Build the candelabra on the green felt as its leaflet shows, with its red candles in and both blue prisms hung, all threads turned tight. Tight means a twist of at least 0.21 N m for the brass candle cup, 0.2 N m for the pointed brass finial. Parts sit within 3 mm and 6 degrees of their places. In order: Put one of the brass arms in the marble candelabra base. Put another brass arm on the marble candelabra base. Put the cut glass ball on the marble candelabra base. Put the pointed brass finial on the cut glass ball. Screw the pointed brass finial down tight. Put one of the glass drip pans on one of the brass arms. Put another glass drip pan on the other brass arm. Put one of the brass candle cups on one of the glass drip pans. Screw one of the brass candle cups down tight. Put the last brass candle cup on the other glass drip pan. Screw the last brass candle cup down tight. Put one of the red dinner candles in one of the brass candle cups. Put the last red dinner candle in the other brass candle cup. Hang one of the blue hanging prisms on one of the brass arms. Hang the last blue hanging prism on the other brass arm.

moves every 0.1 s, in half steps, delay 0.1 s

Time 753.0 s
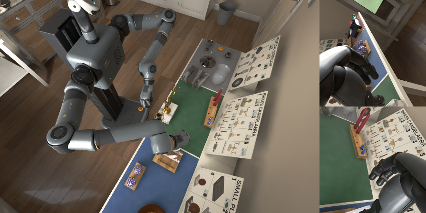C563 R517694299499600500589501545060t516508624i527585624m506585625r487540566e408636287 L480714366529592475547508588030t517477623i526430625m506430624r487460567e507650480

L518572540479514478500
L517566536483512480500
L519558526486510483500
L520550513489508489500
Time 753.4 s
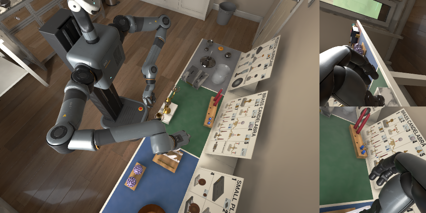C563 R517694300499600500589501545060t516508624i527585624m506585625r487540566e408636287 L483730375540582459558512581030t517477623i526430625m506430624r487460567e498668495

L522544505494504493500
L521538496497502497500
L521530492499500497500
L518524493
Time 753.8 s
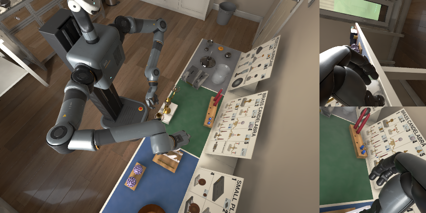C563 R517694300499600500589501545060t516508624i527585624m506585625r487540566e408636287 L488739377543577453562512578030t517477623i526430625m506430624r487460567e494676499

L513514495
hold
L501500498
hold
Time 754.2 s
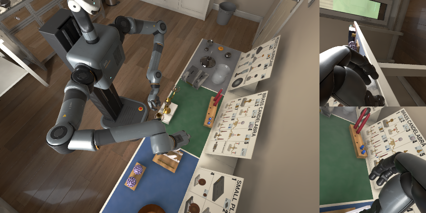C563 R517694299499600500589501545060t516508624i527585624m506585625r487540566e408636287 L491743375544577453562512578030t517477623i526430625m506430624r487460567e493678497

hold
hold
L503498497
L508498497
L511498496500502500500
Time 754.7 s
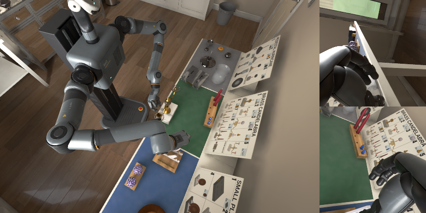C563 R517694300499600500589501545060t516508624i527585624m506585625r487540566e408636287 L491743375544577453562512578030t517477623i526430625m506430624r487460567e494678497

L509500495
L509500495
L509500495
L511498496
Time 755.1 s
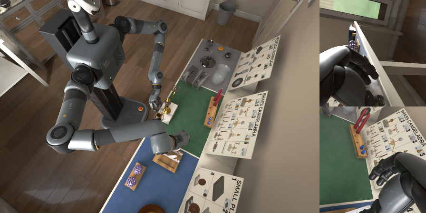C563 R517694299499600500589501545060t516508624i527585624m506585625r487540566e408636287 L493743374544577453562512577030t518477623i526430625m506430624r487460567e495677496

L514500493500502500500t498500501
L517500492
L520502489
L523502486499502497500t496501500m500501500
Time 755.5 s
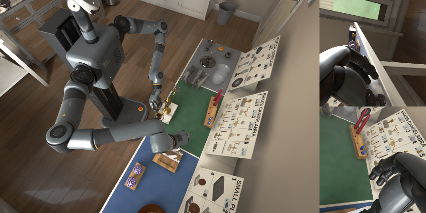C563 R516693300499600499589501545060t516508624i527585624m506585625r487540566e408636288 L493742374543577453563512577030t520476624i526430625m506429624r487460567e496675495

L526504485t495501500
L528504486499502497500t494501500
L530504487501502498500t492501500
L500502500500500500500
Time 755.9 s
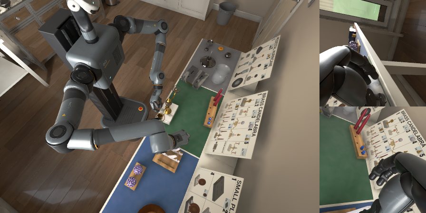C563 R516693300499600499589501545060t516508624i527585624m506585625r487540566e408636288 L495742373542577452564512576029t521475624i526430625m506429624r487460567e497674493

Lt490502500
L500502500t492503500
Lt497502500
Lt497502500
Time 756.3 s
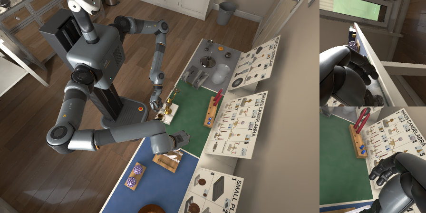C563 R517694299499600500589501545060t516508624i527585624m506585625r487540566e408636287 L494742373542577452564512576029t515475624i526430625m506430624r487460567e497675494

R502502501
L507500499499502497500t498503500
L509500499
L512500497501502498500
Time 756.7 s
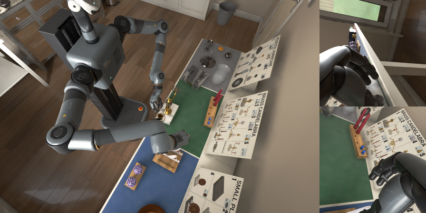C563 R517694300499600500589501545060t516508624i527585624m506585625r487540566e408636287 L494742373542577452564512576029t516475623i526430625m506430624r487460567e497675494

R501500498 L513502495
L516502494500502500500t497504500
L517502492t496505500
L519504491501502498500
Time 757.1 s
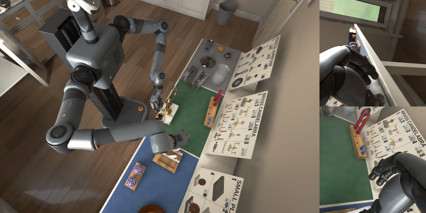C563 R516693300499600499589501545060t516508624i527585624m506585625r487540566e408636288 L495742373541577451565513575028t519474623i526430625m506430624r487460567e497674493

L521506492501504498500t493506501
L522506490
L525506487t491507501
R504504495 L528506486499502497500
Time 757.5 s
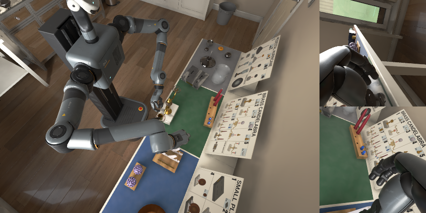C563 R516693300499600499589501545060t516508624i527585624m506585625r487540566e409636288 L496742372541577451566512574028t520474623i526430625m506430624r487460567e498672492

L527506488499504497500t490508501m500499500
L527506488t489508501
L527506488t488509501
L527506488499504497500t487509501
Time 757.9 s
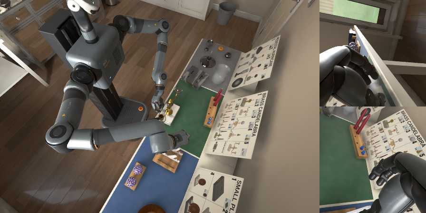C563 R516693300499600499589501545060t516508624i527585624m506585625r487540566e408636288 L497742371540577451567512574028t520474623i526430625m506430624r487460567e499671491

L527506488t487510500
L527504488t487510500
L526504489
L524502491t488510500
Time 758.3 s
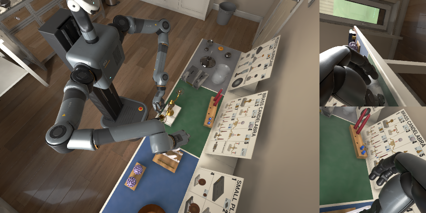C563 R516693300499600499589501545060t516508624i527585624m506585625r487540566e408636287 L499742370540577450567513573029t518475624i526430625m506430624r487460567e500671490

Lt488510500
R504502500 L518502494t488510500
Lt489510500
hold
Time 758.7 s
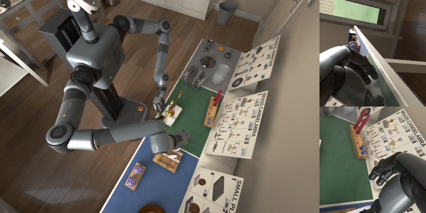C563 R516693300499600500589501545060t516508624i527585624m506585625r487540566e408636287 L500742370540577450568513573030t515476624i526430625m506430624r487460567e500671489

L517500496501502498500
L514500497t491513499i500497500m500497500
L504496502t491515499i500495500m500495500
L492492508t492516498
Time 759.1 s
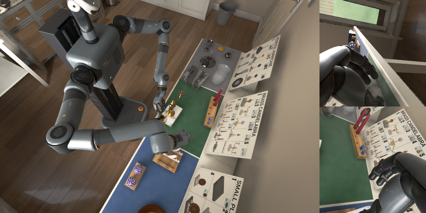C563 R517693300499600500589501545060t516508624i527585624m506585625r487540566e408636288 L500742370539577450568513572033t515478624i526428625m506428624r487460567e501670489

L480482515t493514499
L471468516t497509499
L473452508501494503500t506496501
L481436494502486510500t508490501
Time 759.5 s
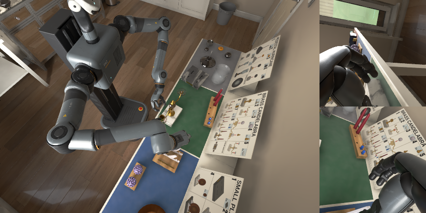C563 R517693300499600500589501545060t516508624i527585624m506585625r487540566e409636287 L495737373540577450568512573052t508493623i526425625m506425624r487460567e500668492

R499502497 L493422480503478514500t508490501
L503414468506472516500
L506408466507468518500t502497500
L506404466505468519500
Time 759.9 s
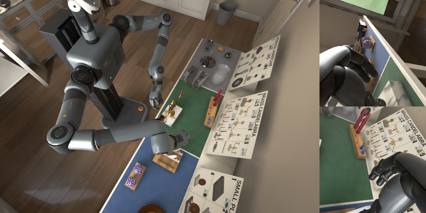C563 R517694300499600500589501545060t516508624i527585624m506585625r487540566e409636287 L495720368540583460552516584042t517483624i526425625m506425624r487460567e502659491

L504404465505468519500
L507406464506468518500
L509410465507468518500e511432455
L507418464507468518500e507434453
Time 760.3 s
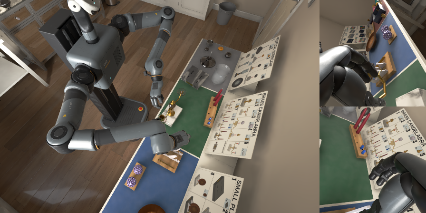C563 R517694300499600500589501545060t516508624i527585624m506585625r487540566e408636287 L497699360535589472527519595041t517482624i526425625m506425624r487460567e506647482

L507432464506468518500e504448454
L507450464506468518500
L509468465506468518500
L511484465506468518500
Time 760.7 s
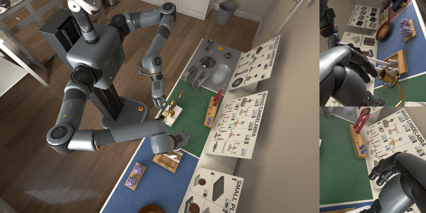C563 R517694299499600500589501545060t516508624i527585624m506585625r487540566e408636287 L498686352527595484500516599041t517482624i526425625m506425624r487460567e507635472

L509492465506468518500
L509498465506468518500
L509500465504468517500
L508498466504468517500
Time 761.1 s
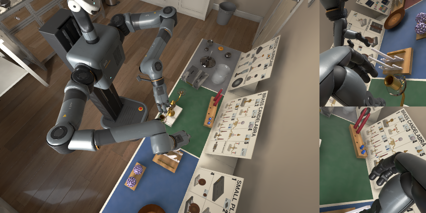C563 R517694299499600500589501545060t516508624i527585624m506585625r487540566e408636287 L500685345516599494474510596041t517482624i526425625m506425624r487460567e507634460

L508498466506468518500
L509504469504472517500e493496456
L507518475503478514500
L505530483502484510500
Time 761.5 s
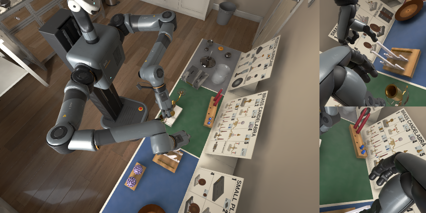C563 R517694299499600500589501545060t516508624i527585624m506585625r487540566e408636287 L502686338503600499453502588041t517482624i526425625m506425624r487460567e506633450

L503534493500490504500
L503528499
L500516500
hold
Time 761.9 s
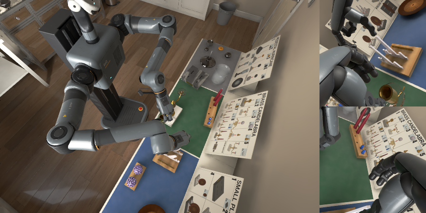C563 R517694299499600500589501545060t516508624i527585624m506585625r487540566e408636287 L502692336500600500447500585041t517482624i526425625m506425624r487460567e506637446

hold
L493504501502500496500
L490510502
L488518502502500496500
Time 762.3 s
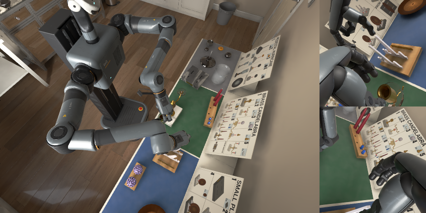C563 R517694299499600500589501545060t516508624i527585624m506585625r487540566e408636287 L501693336501600501447500585041t517482624i526425625m506425624r487460567e506637446

L490526502502500496500
L495530502
L500530500
L502524501
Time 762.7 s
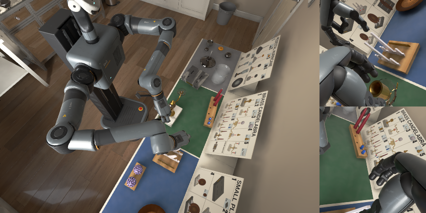C563 R517694299499600500589501545060t516508624i527585624m506585625r487540566e408636287 L500699337503600502447500585041t517482624i526425625m506425624r487460567e506639445

L502514501
L500506500
hold
hold
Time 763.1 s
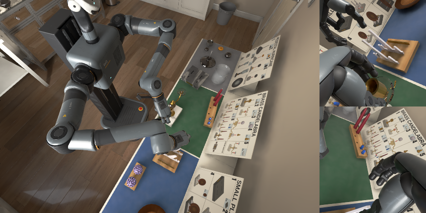C563 R517694299499600500589501545060t516508624i527585624m506585625r487540566e408636287 L500701337503600502447500585041t517482624i526425625m506425624r487460567e506642444

hold
Lt500495500i499505500m500505500
hold
Lt500495500i499505500m500505500
Lt500495500i499506500m500505500
Lt500496500i499506500m500505500
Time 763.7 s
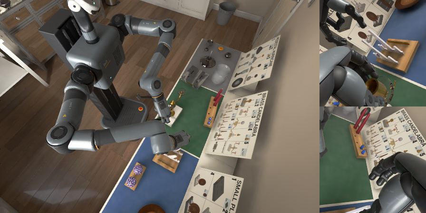C563 R517694299499600500589501545060t516508624i527585624m506585625r487540566e408636287 L500701337503600502447500585031t517477624i526430625m506429624r487460567e506642444

Lt500495500i499506500m500505500
Lt500498500i500501500m500505500
Lt500500499m500502500
Lt501488497i499508498m500504498r500500499
Lt502478493i499512496m500508496r500500497
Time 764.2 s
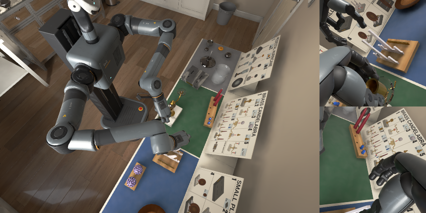C563 R517694299499600500589501545060t516508624i527585624m506585625r487540566e408636287 L500701337503600502447500585024t517475624i525434625m506435625r487460567e506642444

Lt502477493i499513496m500509496
Lr500500497
Lr500500497
Lr500500497
Lr500500497
hold
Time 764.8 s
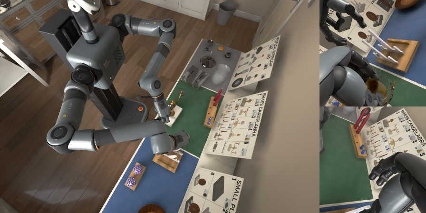C563 R517694299499600500589501545060t516508624i527585624m506585625r487540566e408636287 L500702337503600502447500585021t517472623i525435625m506435624r487460562e506642444

Lm500509496r500500497
L499500502501502498500
L500500500501506498500
L500500500500510500500m500509497r500499498e500492504
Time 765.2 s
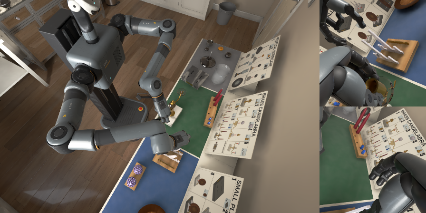C563 R517694299499600500589501545060t516508624i527585624m506585625r487540566e408636287 L500702337504600502448500586021t517472623i525435625m506436624r487460558e506642444

L500500500501514503500
L500500500502518501500
L500500500500518500500t502477493i499513496r500498499
L498500499500518500500t502474491i499515495m500510496
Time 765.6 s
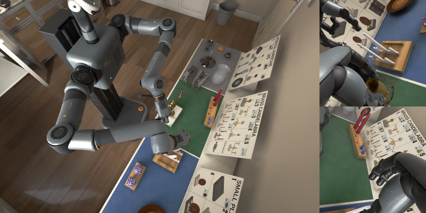C563 R517694299499600500589501545060t516508624i527585624m506585625r487540566e408636287 L500702337503600502458500591020t518473623i525435625m506436624r487459557e506640445

L498500499502518501500t502471489i499516494m500511495
L499500497502518501500t502470489i499517495m500512495
L499500497500518500500t501470489i499517494
L498500499500516500500m500511495
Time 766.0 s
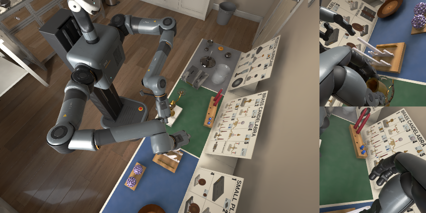C563 R517694300499600500589501545060t516508624i527585624m506585625r487540566e409636287 L500702337503600502470499595020t520472623i525435625m506437624r486457556e507640447

L498500499500512500500
L499502497500508500500
L499502497500508500500t498470488
L498502499502508501500
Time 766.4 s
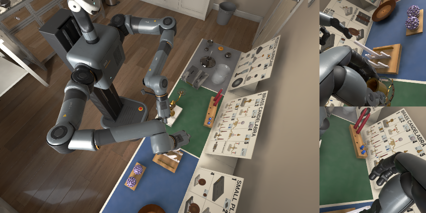C563 R517694300499600500589501545060t516508624i527585624m506585625r487540566e409636287 L500702337504600502477499597019t521472624i525435625m506438623r486457556e507640447

L498502499502508501500
L501500498500498500500
L501500498498496499500
Lt496470488
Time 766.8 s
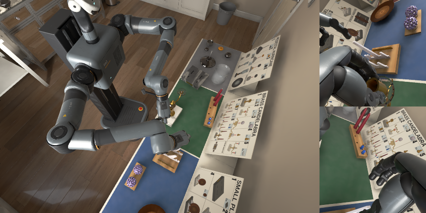C563 R517694300499600500589501545060t516508624i527585624m506585625r487540566e408636287 L500701337504600502477499597019t520472623i525435625m506438624r486457556e507640447

L498500499
hold
Lt497482494i499511497m500506497
Lt500497500i500502500m500501500
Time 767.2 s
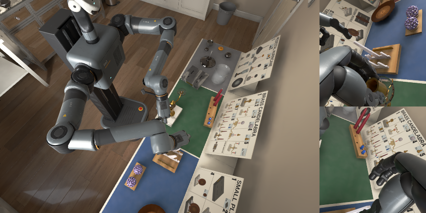C563 R517694300499600500589501545060t516508624i527585624m506585625r487540566e408636288 L500701337504600502477499597020t519472623i525435625m506437624r486457556e507640448

Lt501500500i500499500m500499500
Lt501501500i500498500m500498500
Lt500501500i500498500m500498500
Lt500502500i500498500m500498500
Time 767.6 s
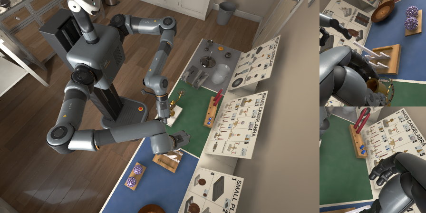C563 R517694299499600500589501545060t516508624i527585624m506585625r487540566e408636287 L500701336504600502478499598024t520475624i525433625m506435624r486457556e507640448

Lt499507500i501493500m500492500r500501503
Lt498506499m500490500r500502506
Lt497504500m500493501r500502507
Lr500502506
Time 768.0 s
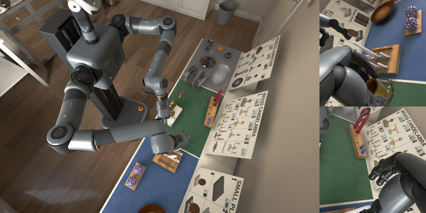C563 R517694299499600500589501545060t516508624i527585624m506585625r487540566e408636287 L500702336504600502478499598037t519480623i526427625m506427624r487459560e507640447

Lr500501505
hold
hold
L500488500
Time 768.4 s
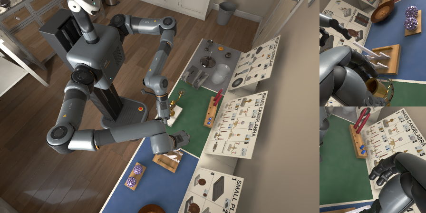C563 R517694299499600500589501545060t516508624i527585624m506585625r487540566e408636287 L500702337504600502478499598039t517481624i526426625m506425625r487460566e507640448

L502472501
L502458501
L502450501
L502442501502498501500
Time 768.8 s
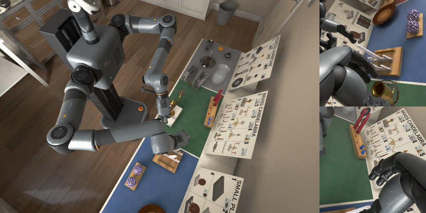C563 R517694299499600500589501545060t516508624i527585624m506585625r487540566e408636287 L500695337504600502478499598039t517481624i526426625m506425625r487460566e507638448

L500438500
L500442500e494466504
L500448500
L499458502
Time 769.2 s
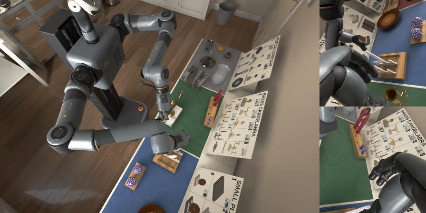C563 R517694299499600500589501545060t516508624i527585624m506585625r487540566e408636287 L501682336504600502477499597039t517481624i526426625m506425625r487460566e506631448

L500470500
L500486500
L500496500
hold
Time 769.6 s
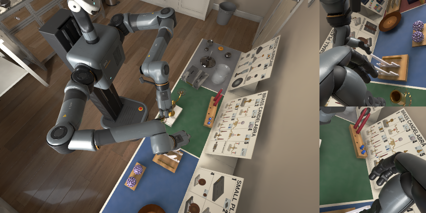C563 R517694299499600500589501545060t516508624i527585624m506585625r487540566e408636287 L501677336503600502477499597039t517481624i526426625m506425625r487460566e505628448

hold
B501500500
B509500500
B524500500
L505504498500500500500 B538500500
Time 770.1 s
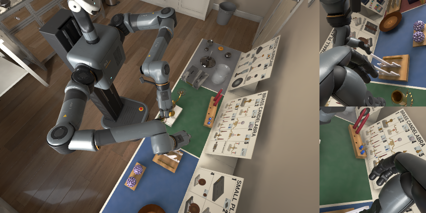C563 R518693299500600499589501545060t516508624i527585624m506585625r487540566e410636287 L502676336504600502477499597039t517481624i526426625m506425625r487460566e506628448

B548500500
B550500500
B545500500
B534500500
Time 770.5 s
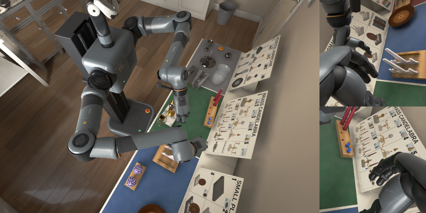C563 R539694292499600500589501545060t516508624i527585624m506585625r487540566e428636281 L523677329503600502477499597039t517481624i526426625m506425625r487460566e524628442

B519500500
hold
hold
hold
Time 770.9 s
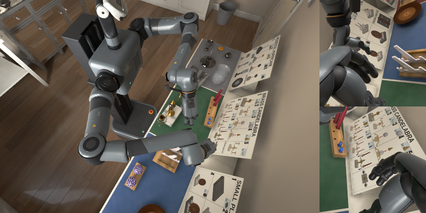C563 R546694290499600500589501545060t516508624i527585624m506585625r487540566e437636278 L529677327504600502477499597039t517481624i526426625m506425625r487460566e534628439

hold
hold
R503502499500506500500t500502500i500496500m500496500 L506502511
R499498502500512500500t500504500i499495500m500495500 L506498527
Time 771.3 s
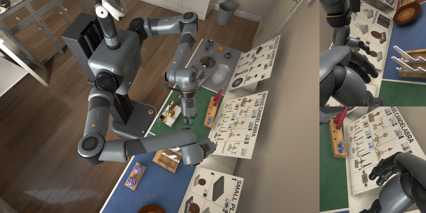C563 R545694290499600500589501545060t516508624i527585624m506585625r487540566e437636278 L529677327504600502477499597039t517481624i526426625m506425625r487460566e533628439

R497496503500518500500i499495500m500495500 L509498541
R499498502500522500500t500504500i500495500m500495500 L515500550
R502500501500528500500t500504500 L520502559
R500500500498534499500t500504500 L523502562
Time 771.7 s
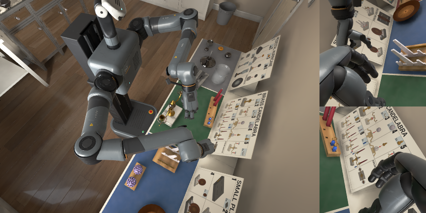C563 R545694290499600500595501531049t517512624i526578624m506578625r487540566e435635278 L531677337504600502477499597039t517481624i526426625m506425625r487460566e535629447

R500500500498538499500t500500499 L519502558e498496556
R499498502501538498500t500504499i500497500m500497499r500500499 L514500549
R500500500501538498500t500502500i500500501m500500499r500500501 L510500537
R500502500500538500500i500501500m500501500 L509502525
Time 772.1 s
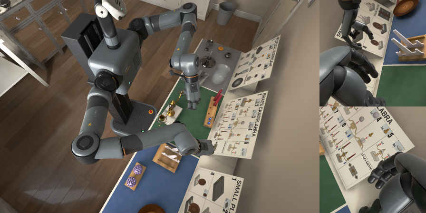C563 R545693290499600500600501503043t517516623i526576625m506576624r487540566e433634278 L535677349504600502477499597039t517481624i526426625m506425625r487460566e534629460

R500502500500538500500i500501500r500500501 L505502513
R500500500500538500500 L501500503502500501500
R498500499500538500500 L498498499
R496500498500538500500
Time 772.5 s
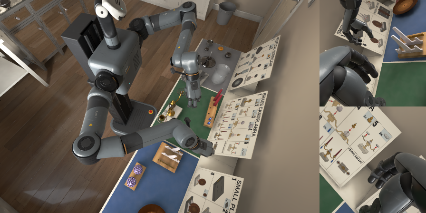C563 R545694290499600500597501475044t517517624i526577625m506577625r487540567e433635278 L536678351504600502477498597039t517481624i526426625m506425625r487460566e534629463

R493500495500536500500
R487500490500536500500
R475500483500538500500
R466500477498538499500 L500500500
